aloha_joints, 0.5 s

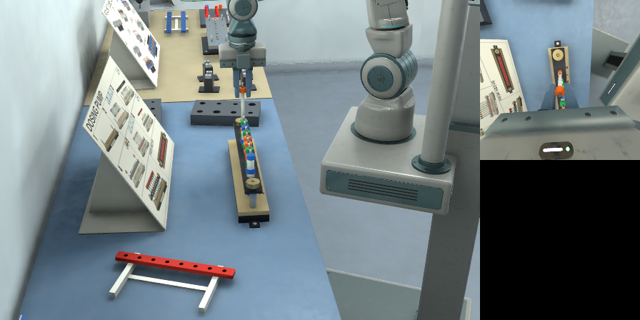R joints 12 6 34 126 -4 49 -90, 397 124 200, 0 0 -100, -91 -41 0, 17. Torso joints 501. Base. Camera -135 1564 844, 31 -82 -48, -94 -35 -1
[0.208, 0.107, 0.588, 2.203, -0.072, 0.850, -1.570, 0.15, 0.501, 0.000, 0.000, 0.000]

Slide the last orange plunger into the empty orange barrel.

[0.166, 0.209, 0.568, 2.265, -0.165, 0.706, -1.479, 0.00, 0.501, 0.000, 0.000, 0.000]
